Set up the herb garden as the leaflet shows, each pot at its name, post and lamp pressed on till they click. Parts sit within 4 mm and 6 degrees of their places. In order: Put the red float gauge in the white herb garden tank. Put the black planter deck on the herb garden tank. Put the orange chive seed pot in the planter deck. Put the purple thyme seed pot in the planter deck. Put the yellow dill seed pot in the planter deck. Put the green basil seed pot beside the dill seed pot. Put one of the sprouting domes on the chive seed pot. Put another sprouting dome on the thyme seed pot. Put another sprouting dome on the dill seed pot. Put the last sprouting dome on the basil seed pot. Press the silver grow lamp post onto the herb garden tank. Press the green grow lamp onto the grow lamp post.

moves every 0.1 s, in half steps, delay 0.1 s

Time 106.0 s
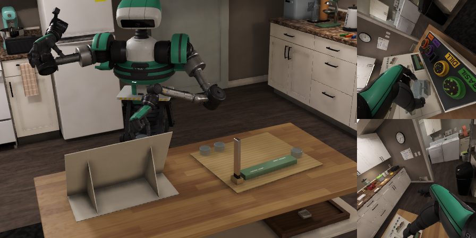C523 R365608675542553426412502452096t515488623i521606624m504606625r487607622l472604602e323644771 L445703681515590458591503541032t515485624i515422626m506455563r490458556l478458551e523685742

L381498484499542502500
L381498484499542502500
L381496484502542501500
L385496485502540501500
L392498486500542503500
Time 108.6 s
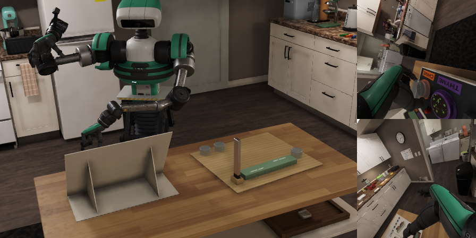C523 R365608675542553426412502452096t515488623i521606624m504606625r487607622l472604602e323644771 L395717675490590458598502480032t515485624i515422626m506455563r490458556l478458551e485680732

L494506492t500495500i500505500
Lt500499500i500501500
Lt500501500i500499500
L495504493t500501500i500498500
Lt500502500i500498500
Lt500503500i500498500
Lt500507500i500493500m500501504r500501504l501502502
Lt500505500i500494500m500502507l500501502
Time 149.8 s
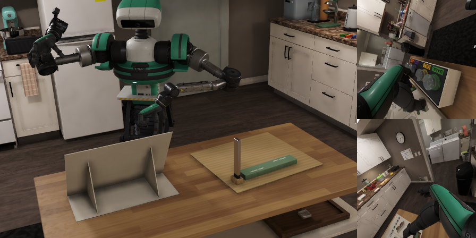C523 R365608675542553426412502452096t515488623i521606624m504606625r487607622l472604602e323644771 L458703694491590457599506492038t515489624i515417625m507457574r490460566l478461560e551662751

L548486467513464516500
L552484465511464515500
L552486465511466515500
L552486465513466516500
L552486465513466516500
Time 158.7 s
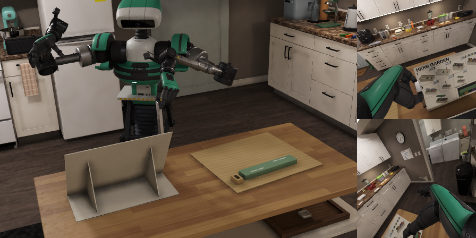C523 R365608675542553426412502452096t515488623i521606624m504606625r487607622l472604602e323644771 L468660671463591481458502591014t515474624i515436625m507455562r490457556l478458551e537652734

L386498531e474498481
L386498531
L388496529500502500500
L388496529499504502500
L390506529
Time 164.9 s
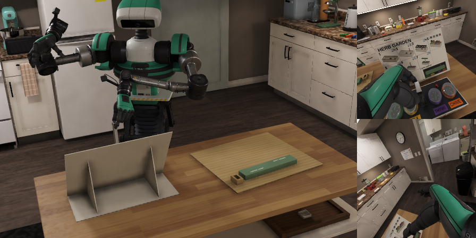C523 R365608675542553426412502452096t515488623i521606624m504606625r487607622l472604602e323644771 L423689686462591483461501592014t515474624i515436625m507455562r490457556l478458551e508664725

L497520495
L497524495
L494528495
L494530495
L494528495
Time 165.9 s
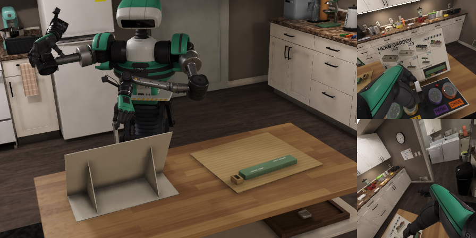C523 R365608676542553426412502452096t515488623i521606624m504606625r487607622l472604602e323644771 L423690686461591482461501592014t516474624i515436625m507455562r490457556l478458551e508664725

L491500495e543492507
L493498496
hold
hold
Lt502485496i503515495
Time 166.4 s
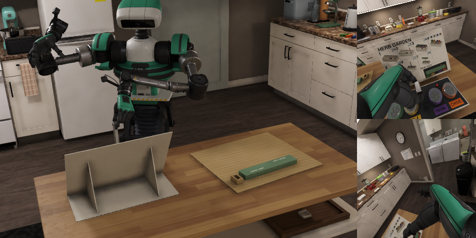C523 R365608675542553426412502452096t515488623i521606624m504606625r487607622l472604602e323644771 L423689686462591483461501592015t515474624i515435625m507455562r490457556l478458551e508663725

L493502496t501500500i500501500
Lt500501500i500499500
L494504495t500501500i500499500
L494504495t500502500i500499500
Lt500503500i500498500
Lt500507500i500491500m500501504r500502504l501502502
Lt500507500i500490499m500502507r500501503l501502503
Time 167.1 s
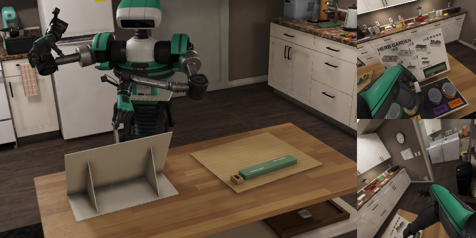C523 R365608675542553426412502452096t515488623i521606624m504606625r487607622l472604602e323644771 L423689686462591483461501592022t515479624i515430626m507455563r490457556l478459552e508663725

Li500493500m499501508r500502507l500502505
Lm499500507r500501504l500501504
Lr500500504
L495490496t500504500i500496500m500500503r500500502l501500502
L497466495t500510500i500490500r500500502
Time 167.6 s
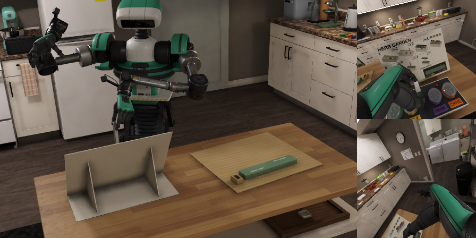C523 R365608675542553426412502452096t515488623i521606624m504606625r487607622l472604602e323644771 L423688686462591483461501592031t514485624i515422626m506456573r490459563l478461557e508663725

L511452493t500515500i500485500r500500502l500500502
L539454491i500488500r500500502l500500502
L571474486r500501501e614484529
L594500484t501503500r500501501e638490547
L605520483501498498500e645496563
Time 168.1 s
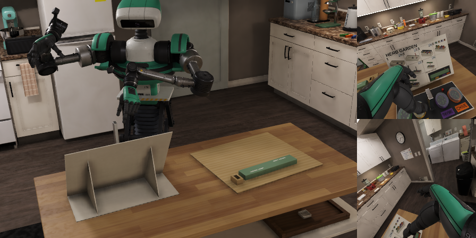C523 R365608675542553426412502452096t515488623i521606624m504606625r487607622l472604602e323644771 L436680684462591482461501592053t515500624i515407626m506456574r490460566l479461560e519659726

L606528484e645496576
L605530483501498498500e639490586
L604532485e637482598
L605528483501498498500e628472606
L606530484e623460615
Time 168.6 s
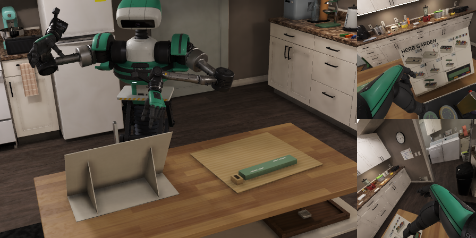C523 R365608675542553426412502452096t515488623i521606624m504606625r487607622l472604602e323644771 L464686681463591482459502591054t515500624i515407626m506456574r490460566l479461560e543658741

L608528483
L608530483501498498500
L606530484
L605530483501498498500
L608530483
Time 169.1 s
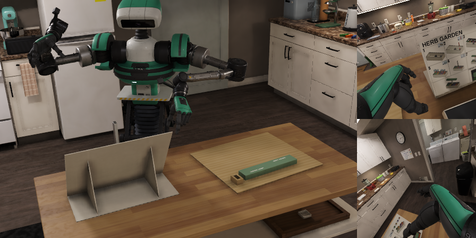C523 R365608675542553426412502452096t515488623i521606624m504606625r487607622l472604602e323644771 L492692678464592482459502591054t515500624i515407626m506456574r490460566l479461560e560651760

L606532484501498498500
L606536484
L604538485500496500500
L604540485
L604542485501498498500
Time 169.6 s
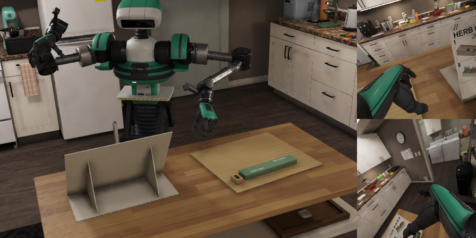C523 R365608675542553426412502452096t515488623i521606624m504606625r487607622l472604602e323644771 L520700675465592481457502590054t515500624i515407626m506456574r490460566l479461560e566642774

L604542485
L601542485500498497500
L600544486
L597546487501498498500
L595546488503500500500
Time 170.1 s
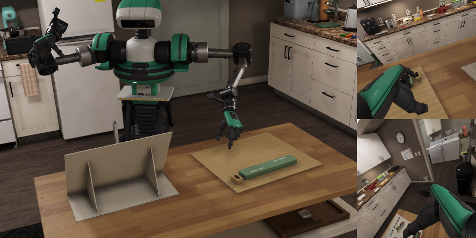C523 R365608675542553426412502452096t515488623i521606624m504606625r487607622l472604602e323644771 L547710672467592481456502590054t515500624i515407626m506456574r490460566l479461560e567639779

L593544488
L593542488
L595540488501500496500
L593540488499500494500
L588538487501498496500
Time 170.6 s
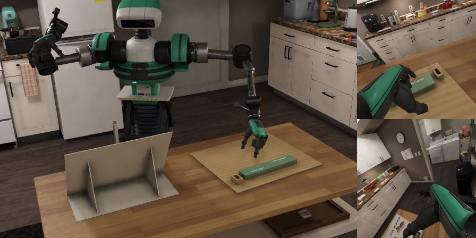C523 R365608675542553426412502452096t515488623i521606624m504606625r487607622l472604602e323644771 L574719669468593482456503590054t515500624i515407626m506456574r490460566l479461560e567643776

L574536489
L556532489500498500500
L532524493
hold
hold
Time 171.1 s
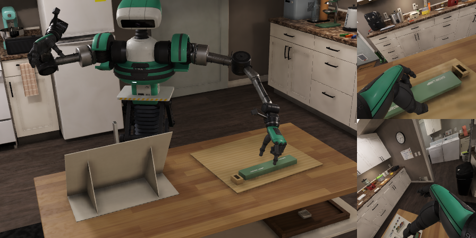C523 R365608675542553426412502452096t515488623i521606624m504606625r487607622l472604602e323644771 L590726668468593481455503589054t515500624i515407626m506456574r490460566l479461560e565649771

hold
hold
L490500497
L491500498
hold
hold
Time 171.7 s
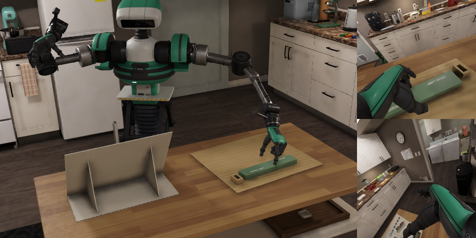C523 R365608675542553426412502452096t515488623i521606624m504606625r487607622l472604602e323644771 L589726668468593480455503589054t515500624i515407626m506456574r490460566l479461560e565649771

hold
L490510500t500495500i501503500
L493522499
L491530498t500495500
L490530497t500495500i500503500
L490526497t500495500
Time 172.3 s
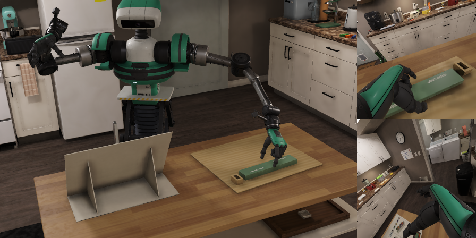C523 R365608675542553426412502452096t515488623i521606624m504606625r487607622l472604602e323644771 L590731668468593481455503589047t515495624i516410626m506456574r490460566l479461560e564652769

L490522497t500495500i500503500e490520490
L491512498t500496500i500503500e493512489
Lt500496500i500503500
Lt500496500i500503500
Lt500496500i500503500
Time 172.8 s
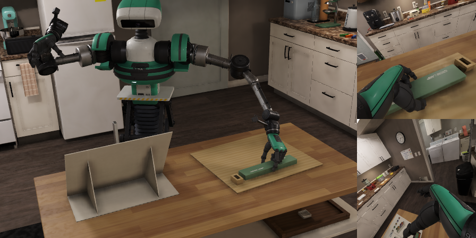C523 R365608675542553426412502452096t515488623i521606624m504606625r487607622l472604602e323644771 L590735668468593480455503589038t515489624i515414626m506456574r490460566l479461560e563653768

Li500503500
Lt500497500i500504500
Lt500497500
Lt500497500i500504500
Lt500501500i500505500
Lt500501500i500501500
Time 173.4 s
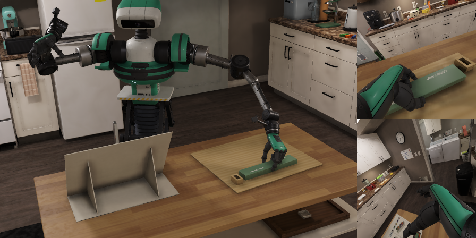C523 R365608675542553426412502452096t515488623i521606624m504606625r487607622l472604602e323644771 L590735668468593480455503589032t515486624i515421626m506456574r490460566l479461560e563653768

Lt501488498i501511498m500500499r500500499l500500499
Lt502475495i502522496m500500497r500500497l501500497
Lt502467491i503530492
Lm500500497r500500497l501499497
Lt502467491i503531491m500500497r500500497l501500497
Lt503468491m500500497l500500498
Lm500500497r500500497l500500498
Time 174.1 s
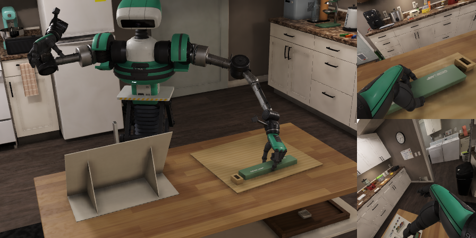C523 R365608675542553426412502452096t515488623i521606624m504606625r487607622l472604602e323644771 L590735668468593480455503589028t515482624i515422625m506456569r490460561l479461555e563653768

hold
Lm500500497r500499497l500499498
L491494498
Lm500500497r500499498l500499498
hold
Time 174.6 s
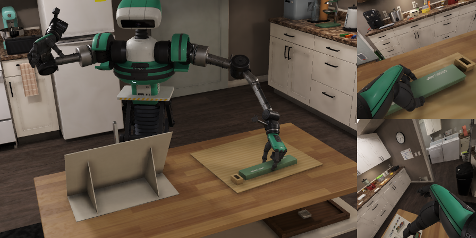C523 R365608675542553426412502452096t515488623i521606624m504606625r487607622l472604602e323644771 L590735668468593481455503589028t515482624i515422625m506456565r490459558l479460552e563653768

L488496498m500499498r499499499l500499499
hold
hold
L490474500r500499499
L486452499
L465434502503500497500
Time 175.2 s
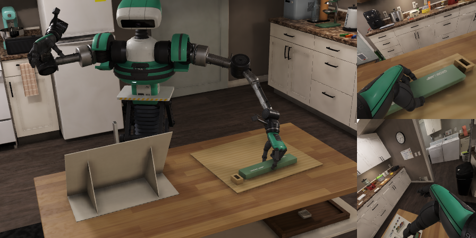C523 R365608675542553426412502452096t515488623i521606624m504606625r487607622l472604602e323644771 L590730668468593480454503589029t515482624i515422625m506455563r490458556l478459551e564650769

L435434506
L406438510503502497500
L387450511504502498500
L378458513504502501500
L379458511
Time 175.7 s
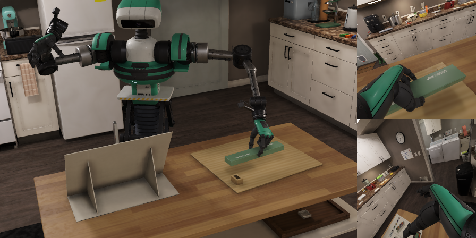C523 R365608675542553426412502452096t515488623i521606624m504606625r487607622l472604602e323644771 L569716671467593481455502589029t515482624i515422625m506455563r490458556l478459551e567641778

L383458512501502498500
L383458512
L380458513
L382458511502502501500
L380458510502504501500
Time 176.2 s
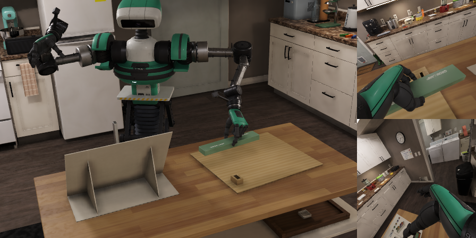C523 R365608675542553426412502452096t515488623i521606624m504606625r487607622l472604602e323644771 L542704674468593481456503589029t515482624i515422625m506455563r490458556l478459551e568638780

L380458510
L380458510
L383460510502504501500t502468491i504531492
L383462510
L384462508
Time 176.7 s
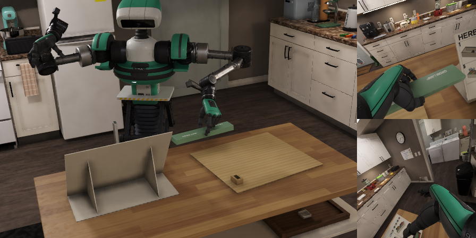C523 R365608675542553426412502452096t515488623i521606624m504606625r487607622l472604602e323644771 L513692677467593482457503590029t514482624i515422625m506455563r490458556l478459551e566643772

L381464508501504498500
L380466507
L380468507e485506464
L380468507502502501500e478506461
L383468507e474508460
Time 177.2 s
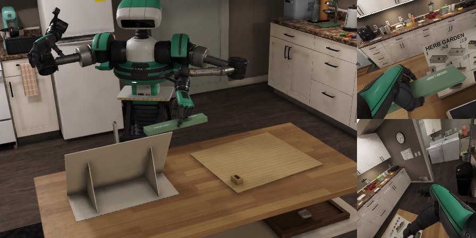C523 R365608675542553426412502452096t515488623i521606624m504606625r487607622l472604602e323644771 L484683680467593483459502591029t514482624i515422625m506455563r490458556l478459551e555652752

L383468507500504500500e466510459
L383470507e459506456
L381468508e458502457
L381468508500502503500e451496459
L381468508e450492464
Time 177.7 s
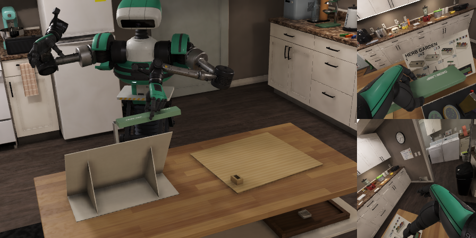C523 R365608675542553426412502452096t515488623i521606624m504606625r487607622l472604602e323644771 L455675683466593484461502592029t514482624i515422625m506455563r490458556l478459551e533656732

L381468508500502500500
L381470508500502500500
L387482508
L397500505500502503500
L431526502e494508501
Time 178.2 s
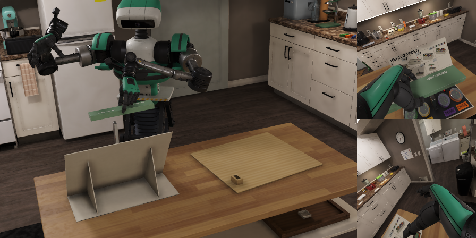C523 R365608675542553426412502452096t515488623i521606624m504606625r487607622l472604602e323644771 L427669686466593485462501593029t514482624i515422625m506455563r490458556l478459551e507654722

L469548500
L494540498
hold
hold
L494502495
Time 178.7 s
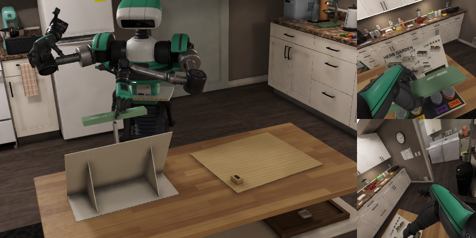C523 R365608675542553426412502452096t515488623i521606624m504606625r487607622l472604602e323644771 L423676687465592485463501593029t514482624i515422625m506455563r490458556l478459551e505656722

hold
L494504495
L494508495t504468491
L492512494
L491514492
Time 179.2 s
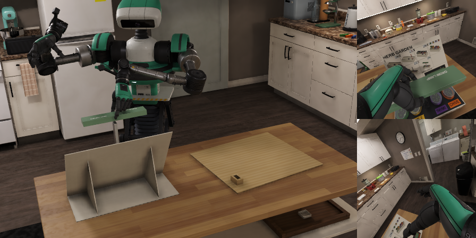C523 R365608675542553426412502452096t515488623i521606624m504606625r487607622l472604602e323644771 L423677687465592485463501593029t514482624i515422625m506455563r490458556l478459551e505656722

L489512494
L491512495502500501500
L494512495
L495514493
L497514495
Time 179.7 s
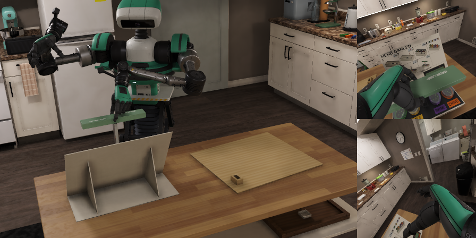C523 R365608675542553426412502452096t515488623i521606624m504606625r487607622l472604602e323644771 L422680686465592485463501593029t514482624i515422625m506455563r490458556l478459551e505658723

L495514496
L495514496
L495516496
L495520496
R494504498500500500500 L495500496
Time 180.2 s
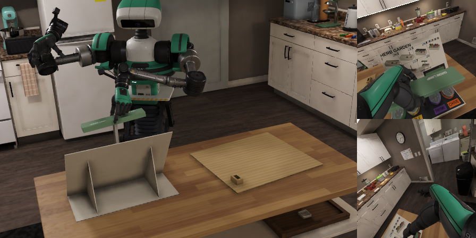C523 R365608676542553426412502452096t515488623i521606624m504606625r487607622l472604602e323644771 L422681686464592484463501593029t515482624i515422625m506455563r490458556l478459551e505659723

L495500496
hold
hold
hold
hold
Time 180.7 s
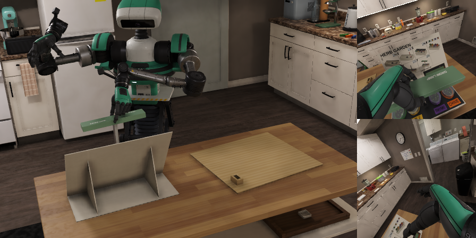C523 R365608676542552426412502452096t515488623i521606624m504606625r487607622l472604602e323644772 L422680686465592485463501593029t515482624i515422625m506455563r490458556l478459551e505659723

L494504495
L492504494
L492504494
L495504493
L498504493
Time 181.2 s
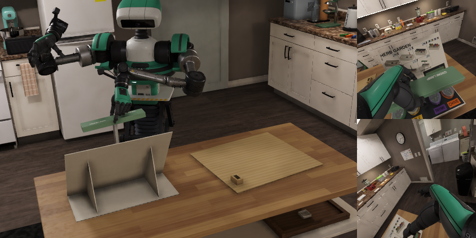C523 R365608676542552426412502452096t515488623i521606624m504606625r487607622l472604602e323644771 L422681686465592485463501593029t515482624i515422625m506455563r490458556l478459551e505659723

hold
L498506496
L498506499
hold
L496504499
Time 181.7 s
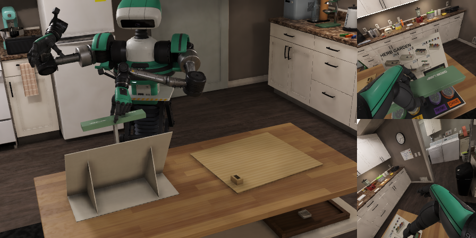C523 R365608676542552426412502452096t515488623i521606624m504606625r487607622l472604602e323644772 L422680686465592485463501593029t515482624i515422625m506455563r490458556l478459551e505659723

L493506499
L491506498
L491504495
L491504492
hold
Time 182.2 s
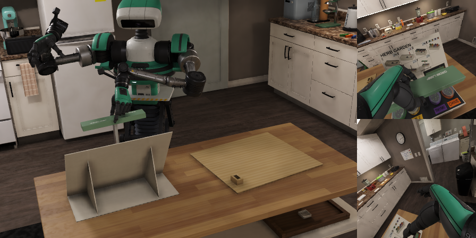C523 R365608676542552426412502452096t515488623i521606624m504606625r487607622l472604602e323644771 L422681686465592485463501593029t514482624i515422625m506455563r490458556l478459551e505659723

L495504493
L498504496
hold
hold
hold
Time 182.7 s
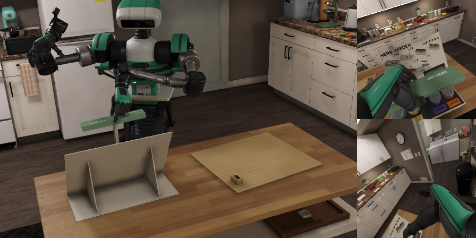C523 R365608676542552426412502452096t515488623i521606624m504606625r487607622l472604602e323644772 L422681686465592485463501593029t514482624i515422625m506455563r490458556l478459551e505659723

L497500497499500502500
L500498497498500506500
hold
L499504494499500504500
L497510495
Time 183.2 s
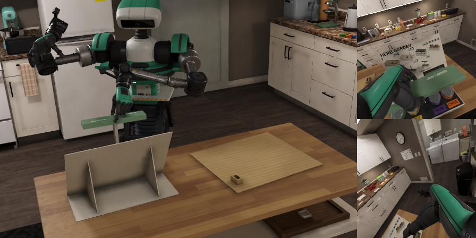C523 R365608676542552426412502452096t515488623i521606624m504606625r487607622l472604602e323644772 L422680686462591484463501593029t514482624i515422625m506455563r490458556l478459551e507660723

L495514496
L494514495
L494514495
L495514496
L495514496
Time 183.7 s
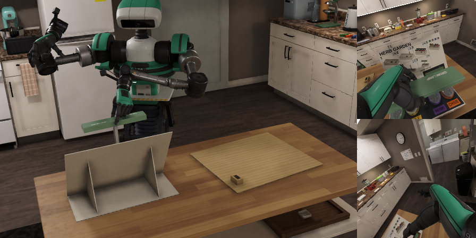C523 R365608676542552426412502452096t515488623i521606624m504606625r487607622l472604602e323644771 L423683686462591484463501593029t514482624i514422625m506455563r490458556l478459551e507661724

L495512496
hold
hold
hold
hold
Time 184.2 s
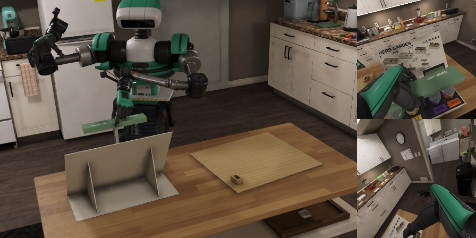C523 R365608676542552426412502452096t515488623i521606624m504606625r487607622l472604602e323644771 L423684686462591484463501593029t514482624i514422625m506455563r490458556l478459551e507662724

hold
L494502495
L491504495
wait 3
L494508495
L494512495
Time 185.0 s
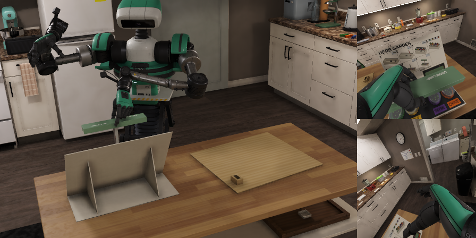C523 R365608676542552426412502452096t515488623i521606624m504606625r487607622l472604602e323644771 L422684686462591483463501593029t514482624i514422625m506455563r490458556l478459551e507662724

L493516496
L493520496
L494524495
L492528494
L491532495
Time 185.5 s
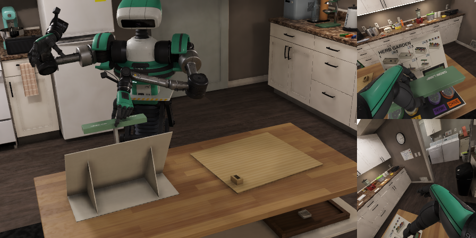C523 R365608676542552426412502452096t515488623i521606624m504606625r487607622l472604602e323644772 L423685686461590483463502593029t515482624i515422625m506455563r490458556l478459551e508662724

L491536495
L492540494
L492542494504500498500
L489542494
L489540494
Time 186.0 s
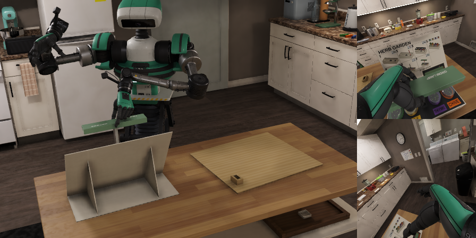C523 R365607677542552426412502452096t515488623i521606624m504606625r487607622l472604602e323644772 L423686686460590482463502593028t516481624i515421625m506455563r490458556l478459551e508663725

R492508488 L489530494
L491522492
L491514492
L489506494
L489504494e543494507
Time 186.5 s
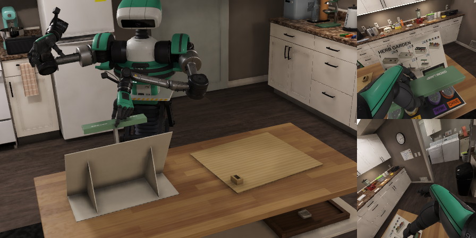C523 R365608676542552426412502452096t515488623i521606624m504606625r487607622l472604602e323644772 L423685686461590483463502593028t515481624i515421625m506455563r490458556l478459551e507663724

L492504494
hold
hold
L491502495
L494500495
hold
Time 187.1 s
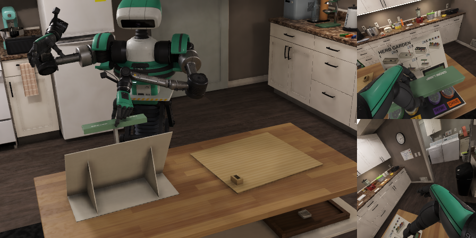C523 R365608676542552426412502452096t515488623i521606624m504606625r487607622l472604602e323644772 L422685686462591483463501593028t513482624i514421625m506455563r490458556l478459551e507662724

L494500495
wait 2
L493502496t502484497i502516497
Lt499500500i500501500
L493504496t500501500i500499500
Lt500501500i500499500
Lt501502500i501499500
